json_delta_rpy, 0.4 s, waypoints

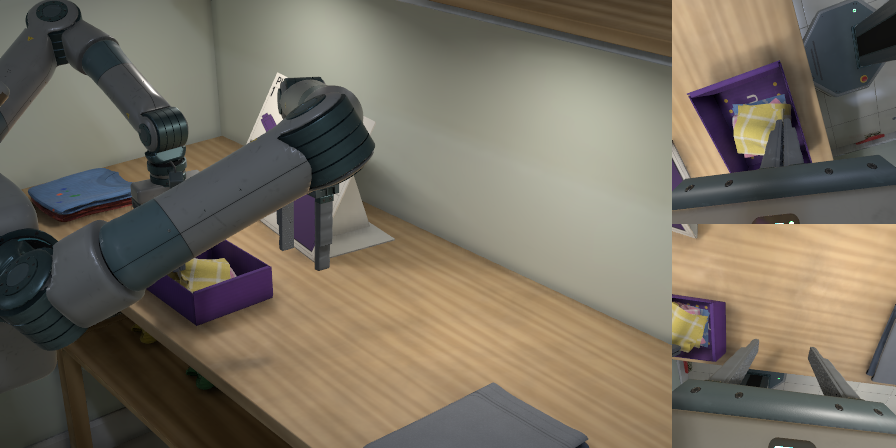R 543 -162 977, -5 0 -100, 0 -100 0, 90. L 455 125 878, 0 0 -100, -99 17 0, 2. Base. Camera -372 -1507 1754, 54 74 -41, 80 -60 -3

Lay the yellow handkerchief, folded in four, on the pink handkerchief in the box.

{"right": {"position": {"x": 0.0, "y": -0.2, "z": 0.0}}, "left": {"position": {"x": -0.7, "y": -1.7, "z": -9.2}, "rotation": {"roll": 0.1, "pitch": -0.7, "yaw": -0.5}, "grip": 0.02}, "base": {"forward": 0.0, "left": 0.1, "turn_left": 0.0}}
